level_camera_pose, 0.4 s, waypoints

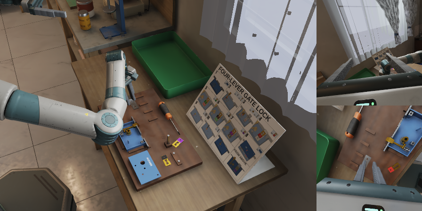R -136 1049 1036, 16 99 6, -69 15 -70, 25. L -357 613 1145, 99 7 -14, -15 12 -98, 128. Base. Camera 1125, 0 72 69, 100 0 0
R466762509516599506431515430025 L411653536599507486485512402128 B500500500

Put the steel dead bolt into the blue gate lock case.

R466763523500600500411500455025 L411653536599508486485512402128
